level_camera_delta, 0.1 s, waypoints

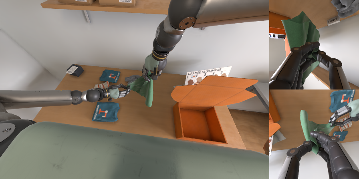R 79 366 319, -10 98 14, -99 -12 9, 0, tips 0 -4 144, 23 -1 145, 0 10 150, -23 -1 145. L -48 534 345, 79 42 45, -47 -6 88, 0, tips 0 7 146, 23 5 144, 0 -7 149, -23 4 145. Base. Head 7 57. Camera 1631, 0 84 54, 100 0 0

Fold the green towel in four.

R506505496501485496500t500507496i500500500m500488495r500500500 L491491498497507508501t500488494i500499500m500512495r500500499 B500500500 E500500
